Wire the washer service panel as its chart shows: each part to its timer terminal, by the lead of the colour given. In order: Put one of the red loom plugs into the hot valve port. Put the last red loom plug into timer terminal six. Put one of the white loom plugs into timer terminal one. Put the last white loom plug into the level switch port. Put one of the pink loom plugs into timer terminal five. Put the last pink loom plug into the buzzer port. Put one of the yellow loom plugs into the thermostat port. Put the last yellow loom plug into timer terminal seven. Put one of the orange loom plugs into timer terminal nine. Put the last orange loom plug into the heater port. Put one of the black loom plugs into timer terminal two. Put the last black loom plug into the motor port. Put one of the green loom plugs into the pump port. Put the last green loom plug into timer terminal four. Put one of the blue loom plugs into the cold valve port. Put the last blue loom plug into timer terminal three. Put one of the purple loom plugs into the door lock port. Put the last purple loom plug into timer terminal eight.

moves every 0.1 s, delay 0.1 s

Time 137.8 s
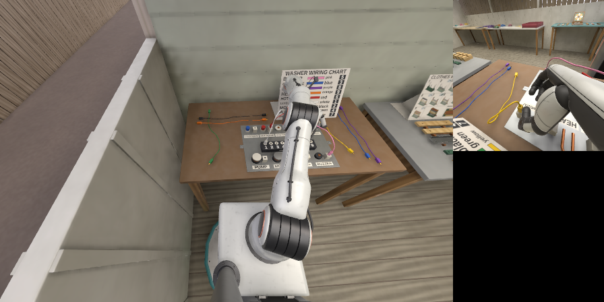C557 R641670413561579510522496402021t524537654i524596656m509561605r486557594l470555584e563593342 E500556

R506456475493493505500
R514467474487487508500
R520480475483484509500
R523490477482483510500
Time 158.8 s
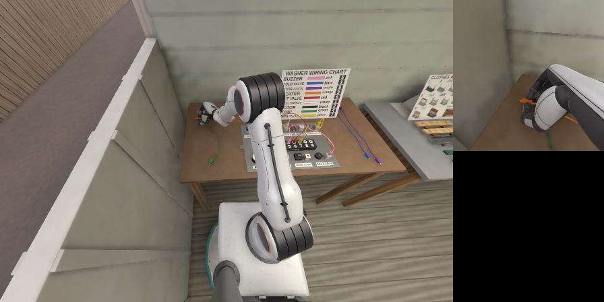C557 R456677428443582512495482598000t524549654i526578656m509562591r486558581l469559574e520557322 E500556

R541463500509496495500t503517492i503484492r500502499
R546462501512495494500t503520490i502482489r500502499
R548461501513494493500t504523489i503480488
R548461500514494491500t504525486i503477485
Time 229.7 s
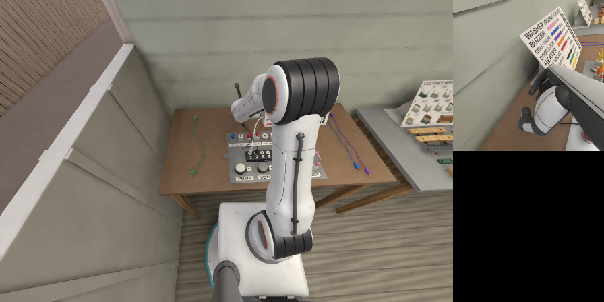C557 R528657437469566569594509534021t524537655i524596657m509561605r486557594l470555585e531542306 E500556

R500518489490508480500
R500526485489507485500
R501532483492505491500
R501534481
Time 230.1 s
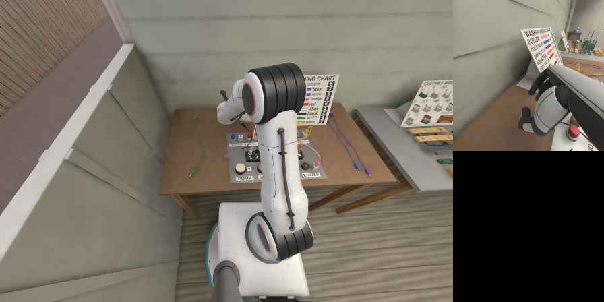C557 R530668430500581558596484523021t524537655i524596657m509561605r486557594l470555585e523547312 E500556

R501531483
R501525489
R500515495
R500506497
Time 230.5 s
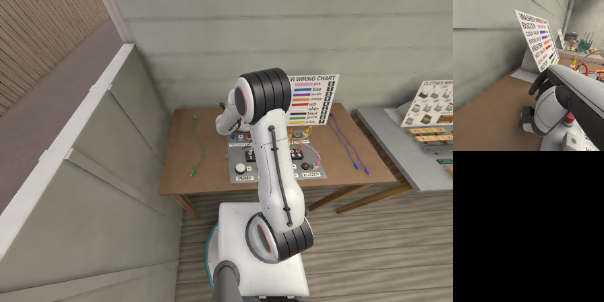C557 R531680424502582558596483522021t524537655i524596657m509561605r486557594l470555585e520552318 E500556

R501500498500500500500
hold
Rt500503500i500499500
R501503500500499500500t500510500i500495500
R503508501t500508500i500495500
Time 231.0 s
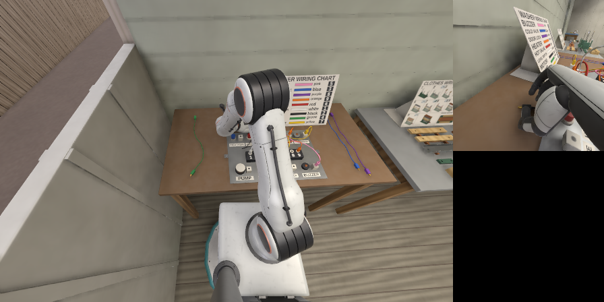C557 R531681424502582558596482522020t524537655i524596657m509561605r486557594l470555585e519553318 E500556

R504512500500498500500t500503500i500495500
R503513499i501495500
R502512499i501495500
R501508499t500502500i500495500
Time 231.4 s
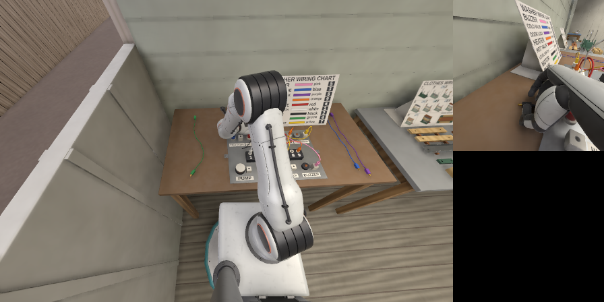C557 R531686424500582557595482525010t524544655i525590657m509561605r486557594l470555585e519556321 E500556

R502505499t500504500i500495500
R502503499i500495500
R502503499t499503500i501494500
Rt499503500i501494500
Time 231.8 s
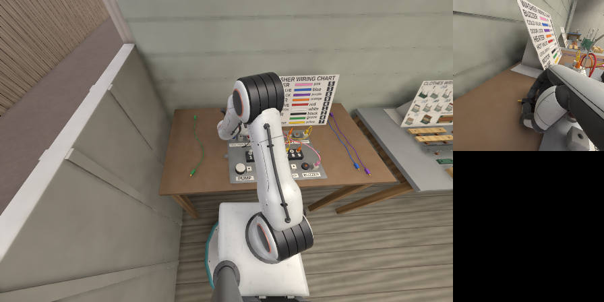C557 R531688424500582557595482524005t526547655i525584657m509561605r486557594l470555585e519557322 E500556

Rt499503500i501494499
Rt499505498i501494497m500500499r500500499l500500499
R502500499t500516493i503484491m500500496r500500496l500501497
R502496499t502526487i505476484m500500495l501501496
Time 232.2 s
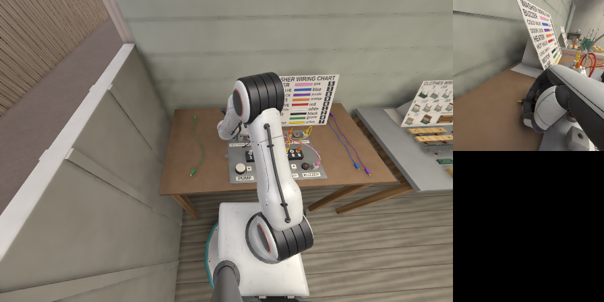C557 R531688424500582557595483524001t526548655i526580658m509561605r486557594l470555585e519557322 E500556

R502488499t502528485i505475483m500500495r500500496l501501496
R502480499t503528485i505474483m500500495r500500496l501501496
R501482498m500500496r500500496
Rt502524488i504477486m500500496r500501496l501501497
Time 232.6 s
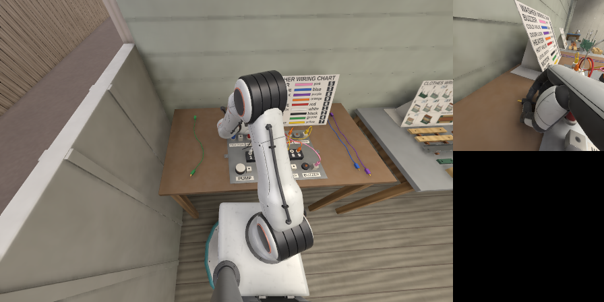C557 R532684424501582558595482524000t525549655i526579657m509562598r486557588l470557579e520554320 E500556

R500498500t502520490i504481489m500500496r500501496l500501497
Rt501515492i502485491m500500496r500501496l500501497
Rt502513494i503487493m500500496r499501496l500501497
Rt501513494m500501496r499501496l500501497
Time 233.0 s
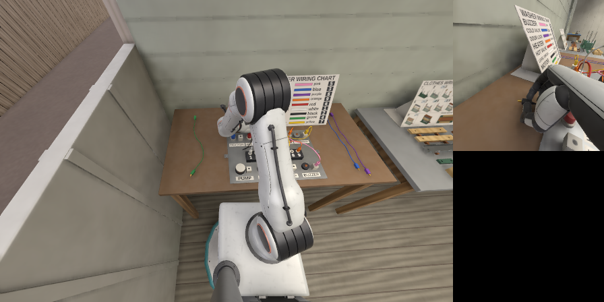C557 R532682424500582557595482525000t525549655i526579657m509562593r486558583l470558575e520553319 E500556

R501497499r499502498
R499487499501501500500m500502498r500502499
R496476500
R488467502501501499500t501515493i502486492m500501500r500502499
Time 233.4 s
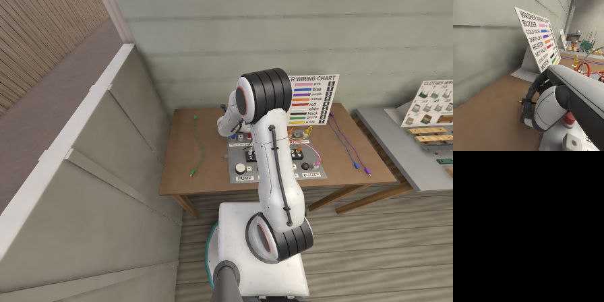C557 R532681424501582558595482524000t525549655i527579657m509563589r486559580l469559572e520552317 E500556

R479461504t501513494i501487493
R468456503500500500500t501516492i501484491
R461457500500499502500t502519490i502482489
R462462496503496508500t502522488i504480487
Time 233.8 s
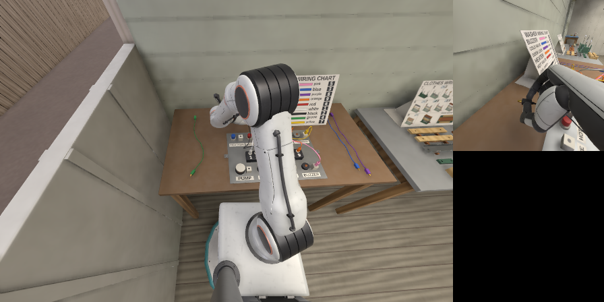C557 R525666426502581559596481523001t525549655i526579657m509564589r486561579l469559572e519546310 E500556

R468469492506494515500t503524487i505477485
R476474488507493521500t503526485i504475483
R481479485507493526500t503528484i504474482
R484485482506493528500i505474482
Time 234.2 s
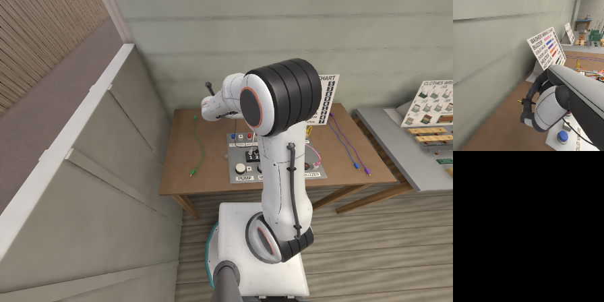C557 R507649423482575564596498529001t525549655i527579657m509564589r486561579l469559572e522538297 E500556

R484490480503493528500
R483494479499494528500
R482497478496495528500
R482500478493495527500
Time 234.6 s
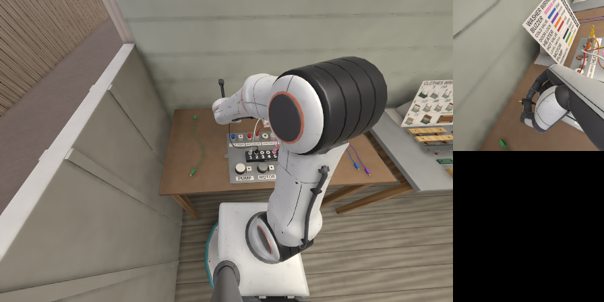C557 R497643416449556565586535537001t525549655i526579657m509564589r486561579l469559572e530532285 E500556

R483502480492495525500
R489501485494496518500
R496503489495498510500
R499503492496499506500
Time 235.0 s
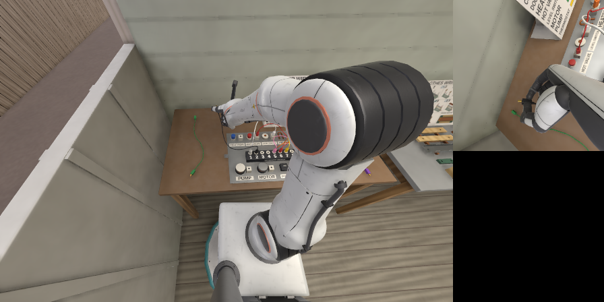C557 R488642408429541557566566536001t525549655i526579657m509564589r486561579l469559572e534531280 E500556

R498503493495499505500
R498501493495499505500t503524487i504477485m500500499
R498501493495499505500t503519490i504481488m500501497r499501497l500501498
R498500493496499505500t502515492i503485491
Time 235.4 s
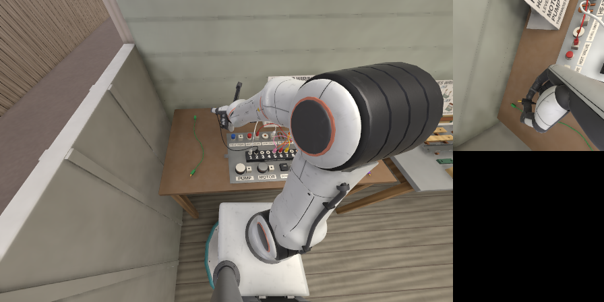C557 R487643405424537554559573533001t525549655i527579657m509564589r486561579l469559572e535531279 E500556

R497500494496499505500t502515493i503486492m500500499r500501499l500501499
R498500490494499508500t501513494i501487493m500500501l500500501
R499500480488500514500m500500502r500500501
R502500471483501518500t501516492i501485491m500500502l501499501
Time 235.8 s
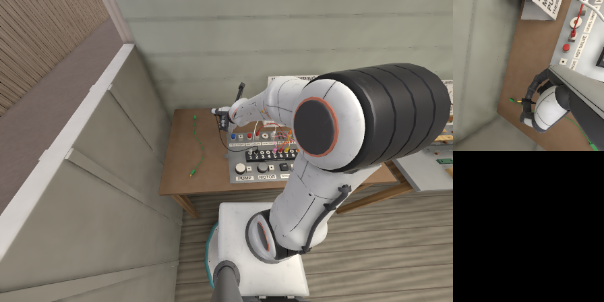C557 R485643401421533551552581528001t525549655i528578657m509565586r486562578l468561570e536530278 E500556

R507500468480502519500t502519490i504482489r500499501l501499501
R512500469478503517500t502522489i504480488
R516500470477504515500t503524487i505477485
R518500470476504514500t503527485i505475483
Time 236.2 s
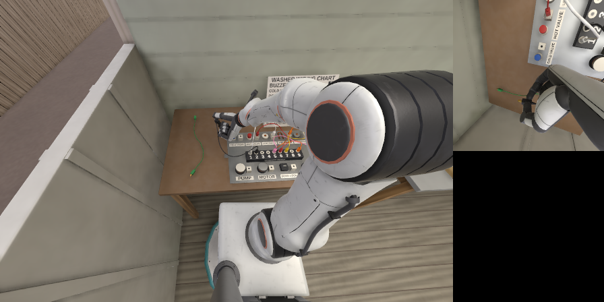C557 R487643388415525547528596500001t525549655i526579657m509565588r486561579l468559572e539530274 E500556

R520499470475505513500t503528484i505474482
R521498470475506511500
R522498471475507510500
R524498472475508509500
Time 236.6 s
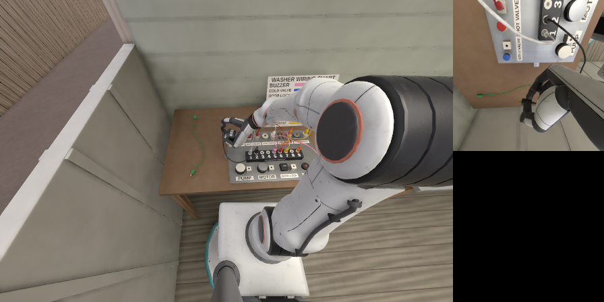C557 R496643375415526546508592462001t525549655i527579657m509565588r486561579l468559572e541529273 E500556

R527498473475509507500
R530498474475510507500
R534499476476511507500
R538499479477513506500
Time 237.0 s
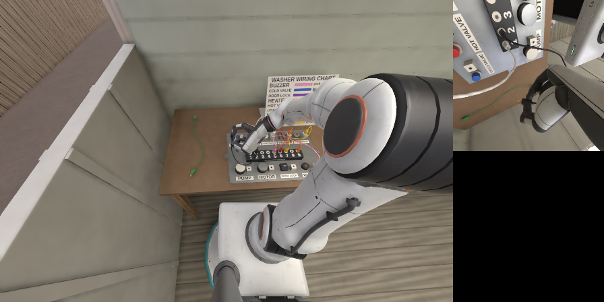C557 R508643362419535548489571430001t525549655i526579657m509565588r486561579l468559572e543529273 E500556

R541499481477515506500
R542501482478516507500
R544504483479517508500
R545509483480517508500
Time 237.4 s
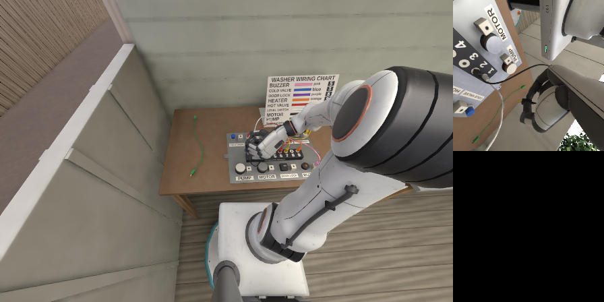C557 R526643353427544552466542416001t525549655i526579657m509565588r486561579l468559572e547530276 E500556

R545515483480517509500
R544521484481518511500
R544528484482518512500
R539534486484515511500
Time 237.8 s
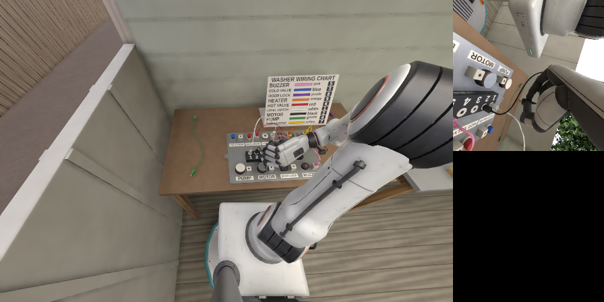C557 R543648347434550555443513419001t525549655i526579657m509565588r486561579l468559572e560534284 E500556

R527537490490510507500
R516537494495506503500
R507531497
R502522499
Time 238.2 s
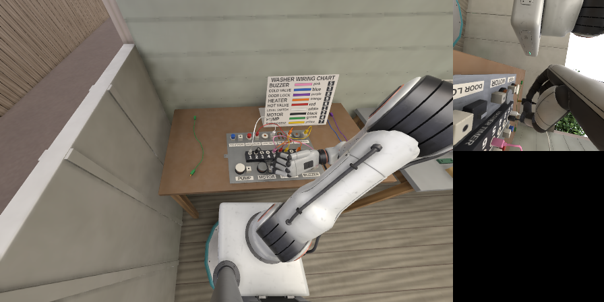C557 R558663341437552557428489431001t525549655i526578657m509565588r486561579l468559572e578544293 E500556

R500510500500500499500
hold
Rt503528485i505474483
Rt502524488i504477486m500500499r499501499
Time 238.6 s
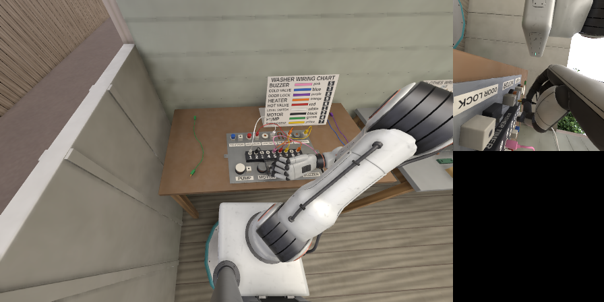C557 R559671341437552558428488432001t525549655i526578657m509565588r486561579l468559572e582548296 E500556

Rt502520490i504481489m500501497r499502498l500501498
Rt501516493i502485492
R499500500t501514493i503486492m500499500r500500499l501500500
R498500500m500499502r500499501
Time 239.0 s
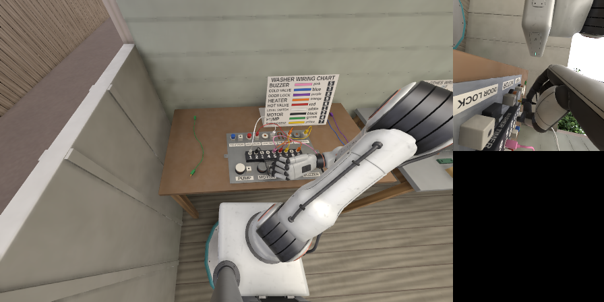C557 R559671341437552558428488432002t525549655i526579657m509566586r485562578l468560570e582547296 E500556

hold
hold
hold
R501501501497500502500
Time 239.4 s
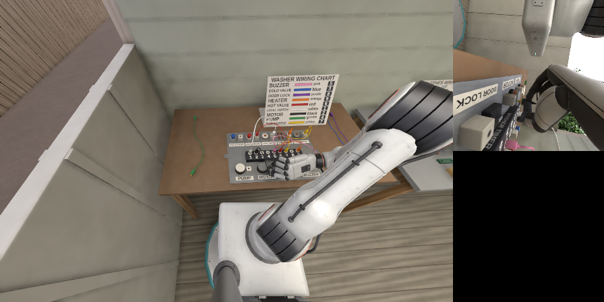C557 R558671341437552558428488432001t525549655i526579657m509565588r485561579l468560571e581547296 E500556

R501503502494500504500
R500504501
R499504500
R500505499m500500501l501500501
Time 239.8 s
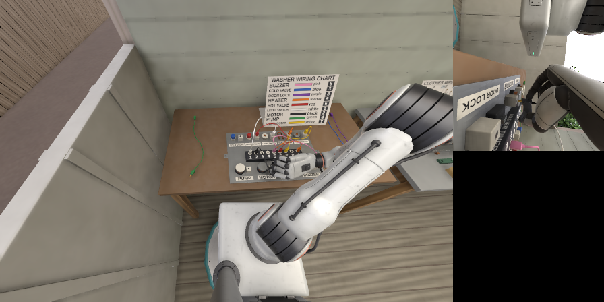C557 R559672342435553555428482433001t525549655i526579657m509565588r485561579l468560571e583550298 E500556

R500505499
R500503499
Rt502516493i503484492
Rt502519491i503482490
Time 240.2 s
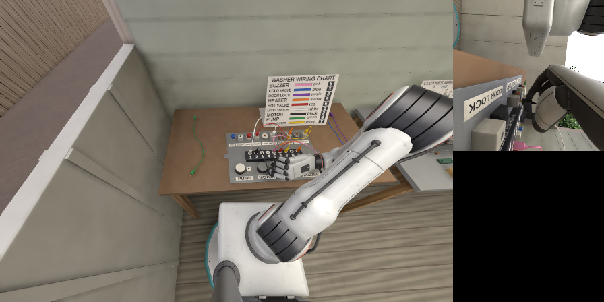C557 R559674342435553555428482433001t524549655i526579657m509565589r485562579l469560572e585551299 E500556

Rt502521489i503479487
Rt503524487i502477485
Rt503526485i502475483
Rt503522489i503478487m500500499
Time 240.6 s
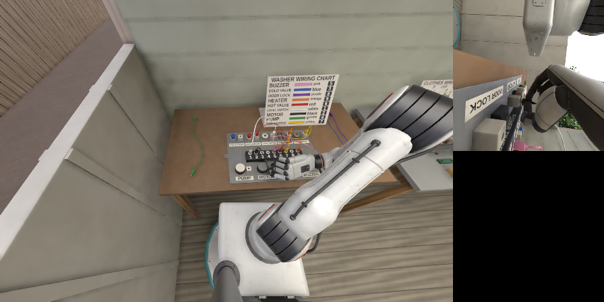C557 R559674342435553555428482433001t524550655i527578657m509565589r485562579l469560572e585551299 E500556

R499499500t503518491i503482490m500500498r500501498l500501499
Rt502514493i502485492
Rm499500500r500500499
Rt502515493m500500501r500499501l501499501
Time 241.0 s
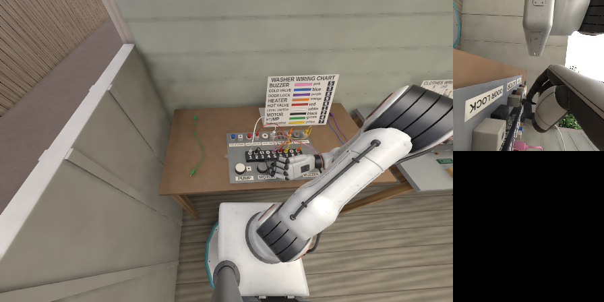C557 R559674342435553555428482433001t524549655i526578658m509565587r486562578l468561571e585551299 E500556

hold
hold
R500503500
R500507501
R500509502t502517492i503483490m500499501
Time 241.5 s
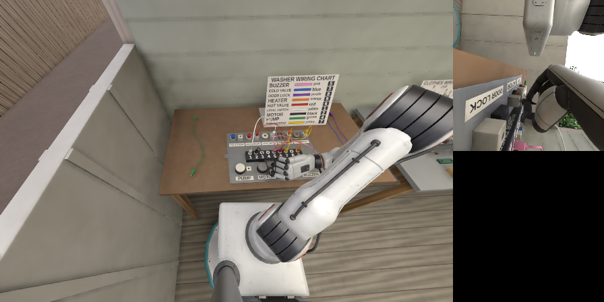C557 R559674342435553555428482433001t524549655i526579658m509565588r486561579l468560571e585551299 E500556

R500509503t503520490i504480488l501500501
R500508503t505521490i501478486m500500501
R500506503t506523488i496477486
Rt508526487i503472482
